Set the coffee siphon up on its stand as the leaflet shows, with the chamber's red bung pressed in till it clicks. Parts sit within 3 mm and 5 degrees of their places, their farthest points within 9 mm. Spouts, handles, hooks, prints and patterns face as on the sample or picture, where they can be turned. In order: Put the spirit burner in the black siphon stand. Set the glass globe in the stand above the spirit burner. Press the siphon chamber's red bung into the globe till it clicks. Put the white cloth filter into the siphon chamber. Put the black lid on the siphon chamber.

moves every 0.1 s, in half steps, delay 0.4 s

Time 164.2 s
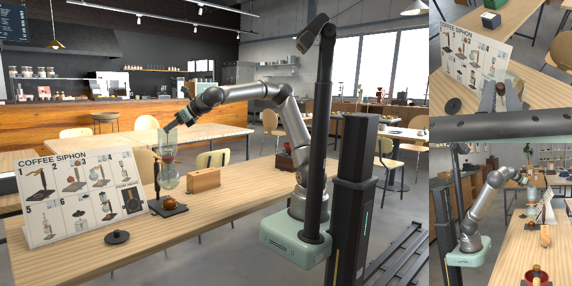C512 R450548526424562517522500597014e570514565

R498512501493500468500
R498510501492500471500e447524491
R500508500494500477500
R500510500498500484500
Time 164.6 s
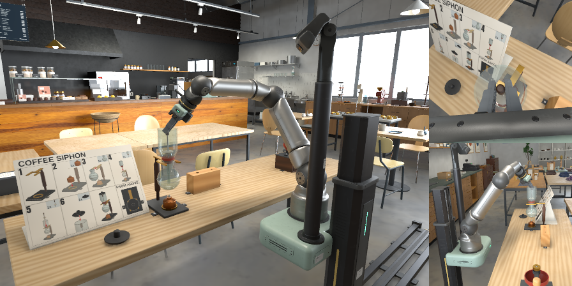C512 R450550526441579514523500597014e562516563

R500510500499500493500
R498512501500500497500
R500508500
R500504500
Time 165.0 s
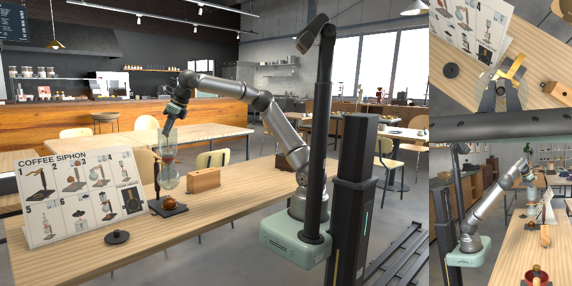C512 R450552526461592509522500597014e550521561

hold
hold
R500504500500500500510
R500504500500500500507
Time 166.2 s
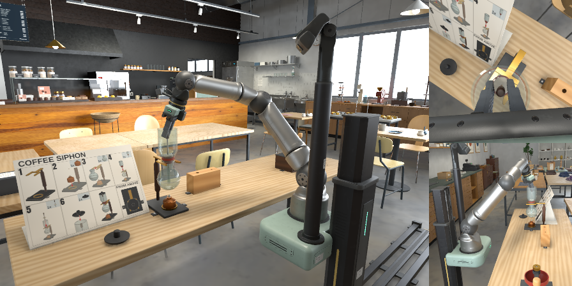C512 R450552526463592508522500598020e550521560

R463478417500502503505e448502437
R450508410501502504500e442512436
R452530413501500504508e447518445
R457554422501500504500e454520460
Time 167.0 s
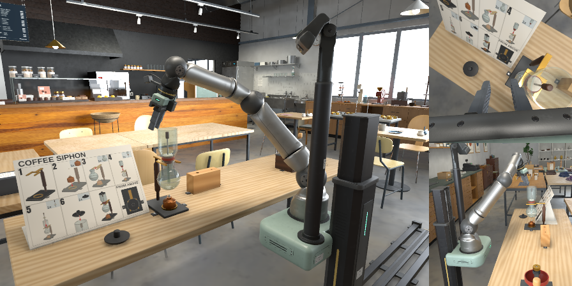C512 R441546500460591509523500597032e536522541

R474592457499502506500e470528491
R476594460499502506500e469530489
R478596462501500504500e469532486
R476596463501500504500e465536482
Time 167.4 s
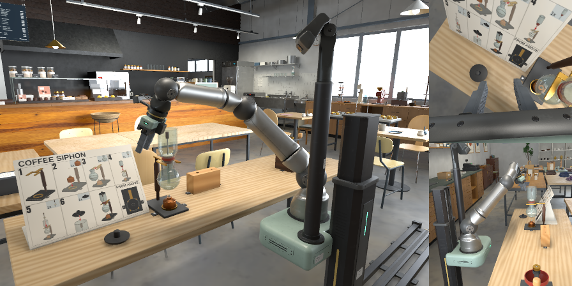C512 R434565488457590511524499597042e528528537

R474594464501502504500e466538479
R475596461501500504500e465542474
R476596460501500504500e465546472
R476590463
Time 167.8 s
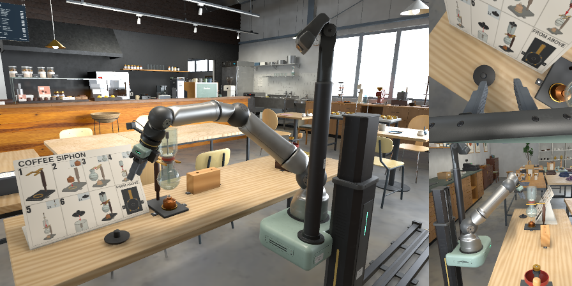C512 R428586479454588512525500597042e521535534

R477582464500500503500
R482564471
R488542481
R494520492
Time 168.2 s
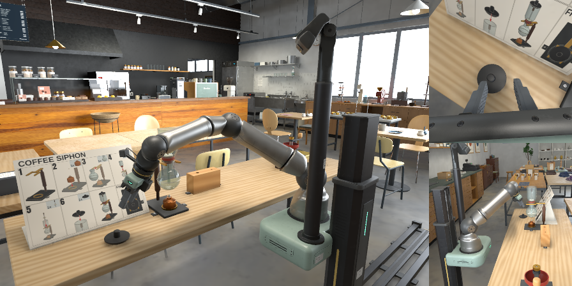C512 R423605472453587513526500597042e515542529

R498506497
hold
hold
R495514504
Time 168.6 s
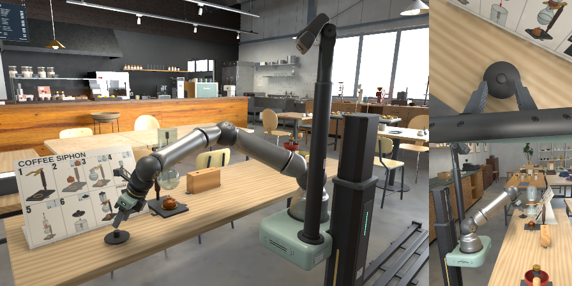C512 R420618467452587513526500597042e510550523

R489530506e490522503
R486536508500502500500
R486532508
R488526504
R490520503
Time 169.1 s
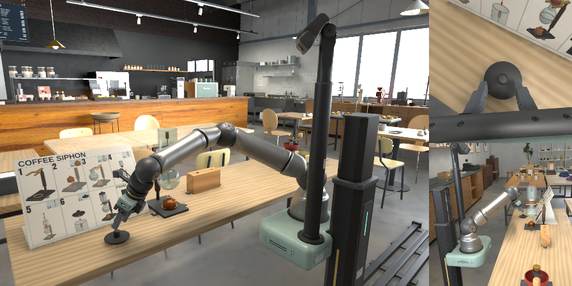C512 R419620467452587513526500597042e508553523

R494512502
hold
hold
R500498500500500500467
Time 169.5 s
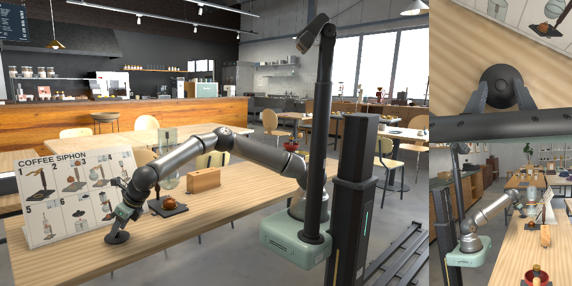C512 R416626468452587513527500596042e507556523

hold
hold
hold
R500496500
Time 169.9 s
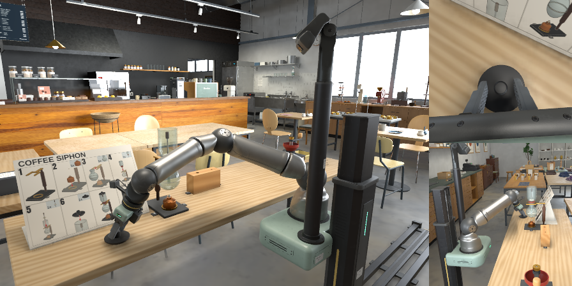C512 R415628468452587513527500596042e506557522

R501480502
R502456503
R507430509e514470512
R511410517e521458517
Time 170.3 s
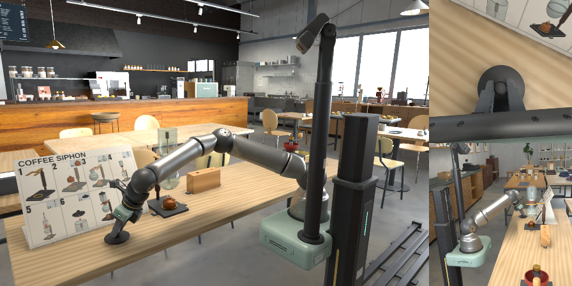C512 R415628468452587513527500596020e507557522

R514402525500502500500e525452519
R517400525e528452519
R519400531500502500500e530452519
R522400534e532454521
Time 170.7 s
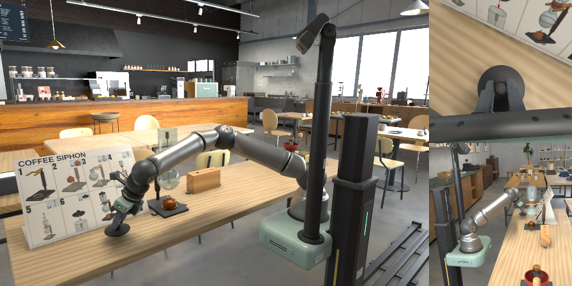C512 R416616470452587513527500596020e510550525

R523404536500502500500e533456520
R524406540e533456520
R525404541502504499500e536458517
R526406543e535462516
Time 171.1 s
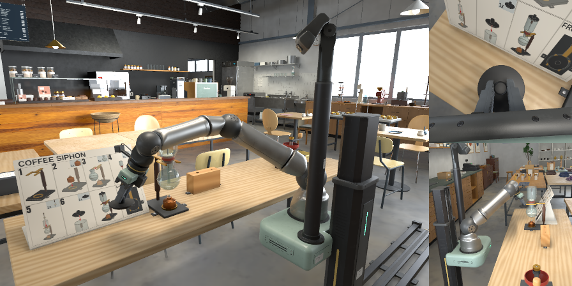C512 R420593476452586514528500596020e517539529

R527408545500502500500e536464517
R528410549500502500500e538464519
R531412549500502500500e538466516
R532416551500502500500e538468516
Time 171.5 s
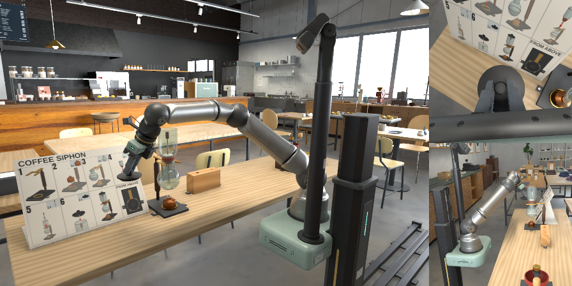C512 R426572485452587515530500595020e525530533

R534418557500502500500e539470518
R537422560500502500500e542472521
R543432568500502500500e548472529
R546446575e554474536
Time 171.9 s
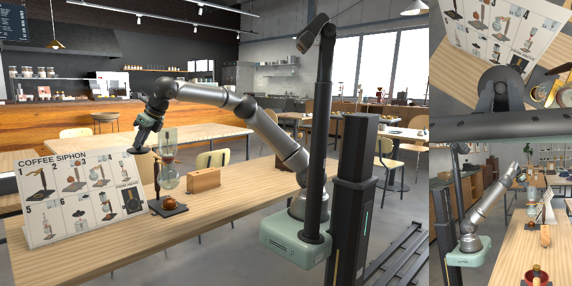C512 R433552496452586515531500595020e533522538

R549474579500502500500e560478547
R548500577e562484553
R537512560e550490545
R524514540
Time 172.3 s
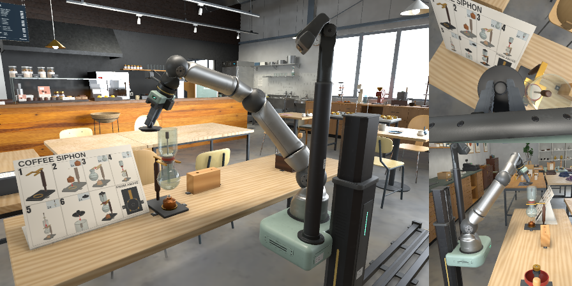C512 R442536510452586516532500595020e545516544

R512510519
hold
hold
R500500500500502500500
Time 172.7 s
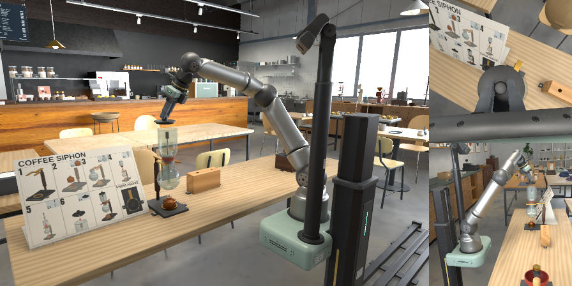C512 R451535525452586516533500594020e556514554

hold
hold
R494510499502500499500
R492522499
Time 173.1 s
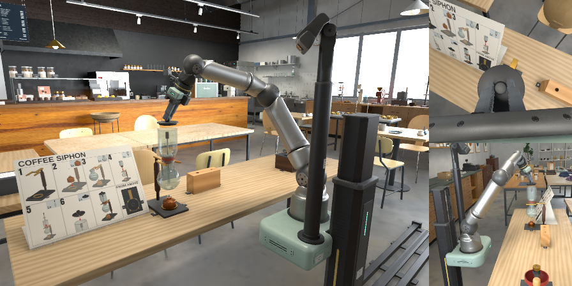C512 R452536526452586516533500594020e557514554

R494522499
R500516500
R500514500
R498514501
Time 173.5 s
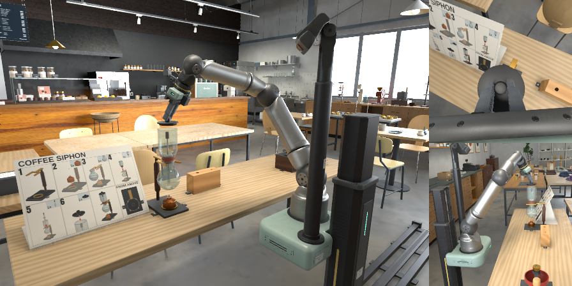C512 R451538526453587517534500594020e556514554

R500508500
hold
hold
R500502500499500498516
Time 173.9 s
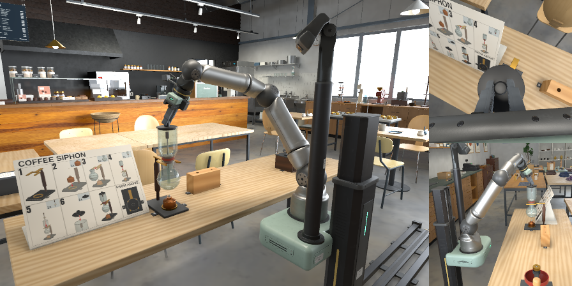C512 R451542526453587517534499594020e556514555

hold
hold
hold
R502498499
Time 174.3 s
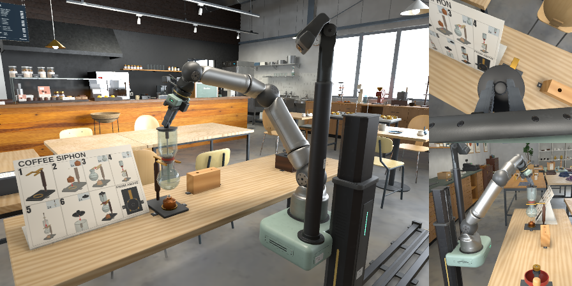C512 R451542526453587517534500594025e556514555

R506488498
R513474495
R525460490e513490495
R534452488e519486492
R539450488e524484489
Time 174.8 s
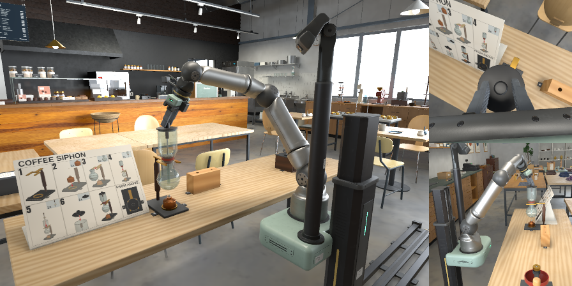C512 R451543526453587517534500594036e556514555

R537452486
R530466489
R521478494
R509488495
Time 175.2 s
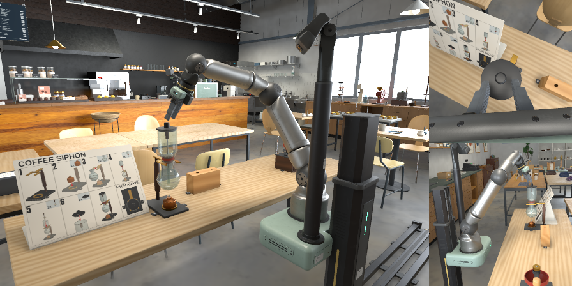C512 R456535524453587517534500594036e559512554

hold
R500500500
hold
hold
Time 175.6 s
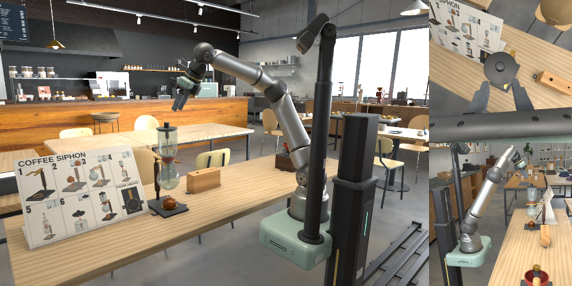C512 R463526522453587517534500594036e564509551

hold
hold
hold
hold
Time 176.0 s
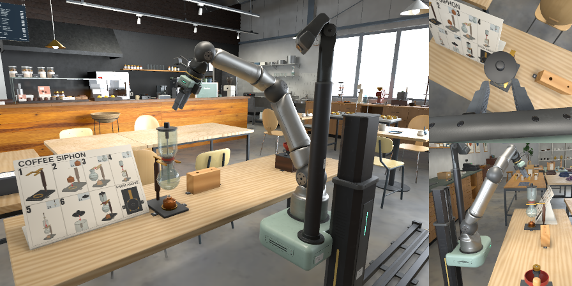C512 R463526521453587517534500594036e564509551

hold
hold
hold
hold
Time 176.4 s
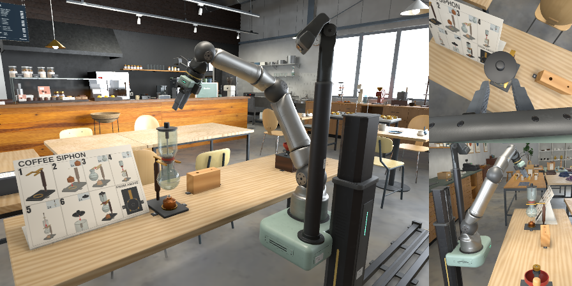C512 R463526521453587517534500594036e564509551

done
